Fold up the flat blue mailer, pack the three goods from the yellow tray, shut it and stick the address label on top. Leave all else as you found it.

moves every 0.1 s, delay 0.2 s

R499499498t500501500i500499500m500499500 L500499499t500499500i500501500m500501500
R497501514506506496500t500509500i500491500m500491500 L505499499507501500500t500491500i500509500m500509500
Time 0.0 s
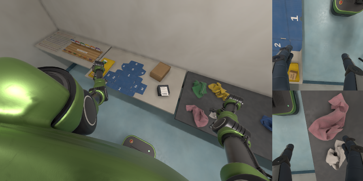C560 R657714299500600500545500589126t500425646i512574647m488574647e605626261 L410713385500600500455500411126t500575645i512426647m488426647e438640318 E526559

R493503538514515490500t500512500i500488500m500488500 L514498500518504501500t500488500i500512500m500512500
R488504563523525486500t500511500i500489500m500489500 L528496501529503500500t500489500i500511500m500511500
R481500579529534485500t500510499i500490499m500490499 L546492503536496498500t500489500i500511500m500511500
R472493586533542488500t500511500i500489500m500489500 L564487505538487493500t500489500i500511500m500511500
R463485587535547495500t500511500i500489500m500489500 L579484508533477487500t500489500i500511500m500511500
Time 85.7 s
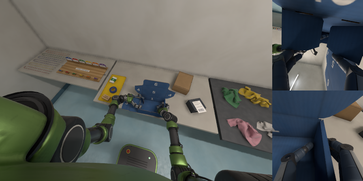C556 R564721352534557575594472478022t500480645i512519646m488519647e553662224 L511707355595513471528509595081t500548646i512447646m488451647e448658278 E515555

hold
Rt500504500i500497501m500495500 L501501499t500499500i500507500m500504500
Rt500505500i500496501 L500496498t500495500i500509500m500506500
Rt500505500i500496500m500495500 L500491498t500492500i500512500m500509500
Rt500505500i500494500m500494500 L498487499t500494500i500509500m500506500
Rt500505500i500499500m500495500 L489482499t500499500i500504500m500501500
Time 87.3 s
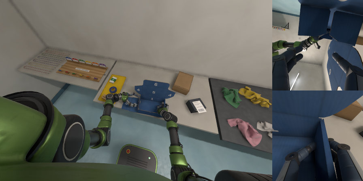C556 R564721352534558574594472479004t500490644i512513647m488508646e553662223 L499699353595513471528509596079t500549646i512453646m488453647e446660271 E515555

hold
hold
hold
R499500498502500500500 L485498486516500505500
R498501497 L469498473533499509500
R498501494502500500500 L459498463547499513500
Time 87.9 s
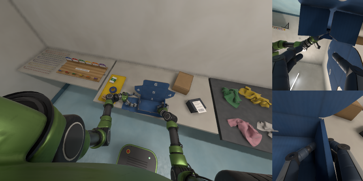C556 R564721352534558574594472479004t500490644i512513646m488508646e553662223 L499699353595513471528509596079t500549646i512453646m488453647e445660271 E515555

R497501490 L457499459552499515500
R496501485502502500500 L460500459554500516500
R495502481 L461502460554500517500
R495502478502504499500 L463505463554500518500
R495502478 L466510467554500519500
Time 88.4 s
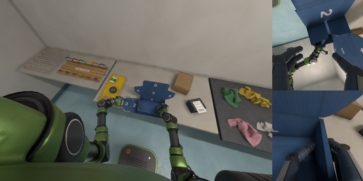C556 R563721349535557574594473478004t500490644i512513646m488508646e553662222 L484699340590542489530458586079t500549646i512453646m488453647e447662252 E515555

R496501483501503499500 L470516474552502521500
L473523481550503523500
L475528486550505523500
R499501497502500500500 L476531489550506522500
L477533490552505521500
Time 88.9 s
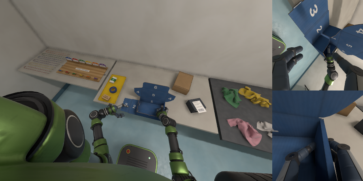C556 R562721344538557573592472474004t500490644i512513646m488508646e553661216 L471705331576560524548422541079t500549646i512453646m488453647e454660236 E515555

L479535491551502520500
R499502498 L485545494539496518500
L493554499524490516500
L499560504511489513500
L503560508504490510500
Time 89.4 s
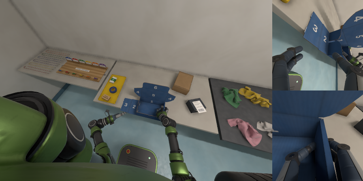C556 R562721343538557573593473474004t500490644i512513646m488508646e553661215 L463719328562552559568428492079t500549646i512453646m488453647e459659236 E515555

L504550514
L506539520
L507525526499498502500
L508515528
Rt500521489m500481490 L506507521
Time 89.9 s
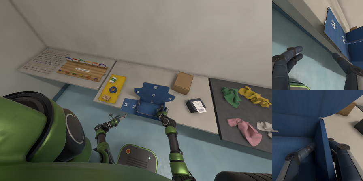C556 R562721343538557573593473474004t500490644i512513646m488508646e552661215 L464739333550553568576435495079t500549646i512453646m488453647e454660241 E515555

L504502513
hold
hold
hold
hold
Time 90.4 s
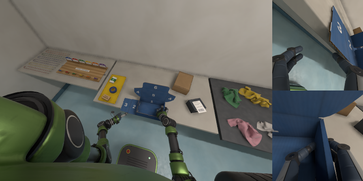C556 R562721343538557573593473474004t500490644i512513646m488508646e552661215 L466742340549555568577436496079t500549646i512453646m488453647e449661247 E515555

hold
hold
L499499498
hold
hold
L500499499
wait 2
L500489498500499500500
L500477497
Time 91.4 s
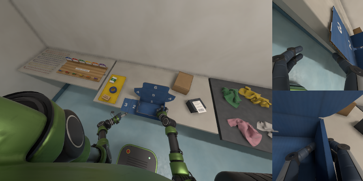C556 R562721343538557573593473474004t500490644i512513646m488508646e552661215 L466742340549555568577436496079t500549646i512453646m488453647e449661247 E515555

L500463497498501498500
L501454498496505497500
L506447499495508495500
L513444499495510494500
L521444499496510493500
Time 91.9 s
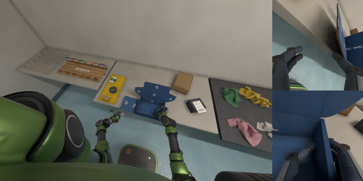C556 R562721343537557573593473474004t500490644i512514647m488508646e552661215 L466731339551555566576435496078t500548646i512453646m488453647e452661241 E515555

Rt500521490i500478490m500481490 L528445499498510494500
L535448499501510495500t500502499
L538452501503509497500t500503499
L532463512505507499500
L522474526507504500500t500504500
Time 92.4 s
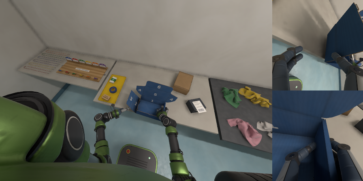C556 R562721343537558573593474474004t500490645i512514647m488507646e552661215 L475711339563554556570429489077t500547645i512453646m488453647e453659235 E515555

L512485540507501500500
L507493549506499500500
L505499553504498500500
L504501552503498500500
L503501538502498500500
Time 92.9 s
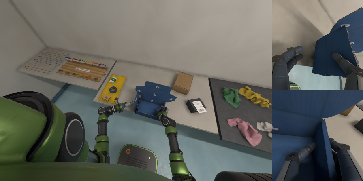C556 R562721343538557573593473473004t500490645i512514647m488508646e553661215 L483702351565550557569430481080t500550645i512453646m488453647e449660239 E515555

L502500522
Lt500500501
hold
hold
hold
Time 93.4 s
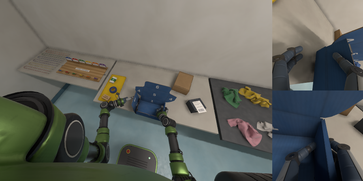C556 R562721343538557573592473473004t500490645i512514647m488508646e553661215 L484703363564548560570431481080t500550646i512453646m488453647e447662251 E515555

Lt500500499
hold
Lt500500499
L501500499
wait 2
L511497499500501500500t500491500i500509500m500508500
L522495499500502500500t500487500i500512500m500512500
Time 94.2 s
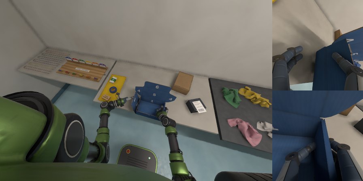C556 R562721343538557573592473473004t500490645i512514647m488508646e553661215 L484703363564548560570431481079t500549645i512453646m488453647e447662251 E515555

L531493499500503500500t500487500i500512500m500512500
L536493498500504500500t500489500i500512500m500512500
L536494496t500497500i500503500m500503500
L536496493t500489498i500509499m500509499
L536500491501501501500t500480494i500516496m500516496
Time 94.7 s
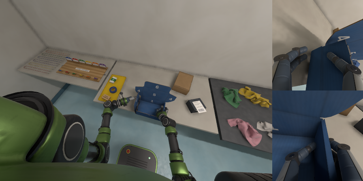C556 R562721343538557573592473473004t500490645i512514647m488508646e553661215 L492701362566548558569431480049t500533645i512467646m488466647e447662251 E515555

L534505490502500504500t500476492i500520495m500520495
L527510492502500507500t500507502i500498501m500498501
L519515494503500510500t500519506
L513517497504500515500t500525507
L510518499506500520500t500520504
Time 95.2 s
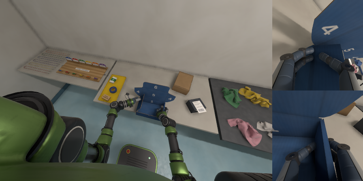C556 R562721343538557573592472473004t500490644i512514647m488508646e553661215 L505702360564550558572434478019t500515641i512479644m488479645e446661249 E515555

R499501499 L510516499508500526500t500513502
L509513498509500531500
L509511497510500534500t500502501
L508510497511500535500t500502500i500502500m500502500
L507511497511500535500t500487497i500509498m500510498
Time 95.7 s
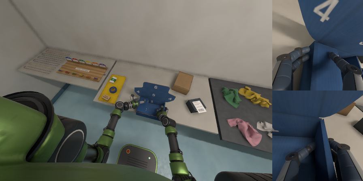C556 R562721343538557573592472473004t500490645i512514647m488508646e553661215 L508709359548561563588460473052t500540647i512471646m488471647e445661248 E515555

L506513498511500535500t500476493i500517495m500517495
L504515499511500535500t500472491i500518494m500520494
L503516499510501533500t500480494i500518495m500519495
L502513498507501524500t500495500i500513498m500512498
Rt500519490i500478489m500479489 Lt500505503i500509500m500507500
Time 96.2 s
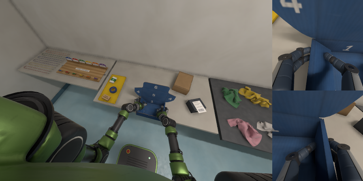C556 R562721343538557573592472473004t500490644i512514647m488508646e553661215 L509713359517566573595507471026t500521641i512477644m488478644e444661248 E515555

Lt500510504i500506500m500503500
Lt500510503i500505499m500501500
L502505499499500501500t500508502i500505499m500500501
L501504499t500505501i500505499m500499500
Lt500504501i500504500
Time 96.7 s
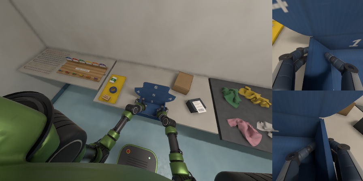C556 R562721343538557573592472473004t500490644i512514647m488508646e553661215 L509715359507564576593524471033t500527644i512475646m488479646e444661249 E515555

Lm500499500
Lt500502500i500504499
Lt500502500i500504499
Lt500499500i500508498m500501500
L499503498499499500500t500492498i500515496m500508498
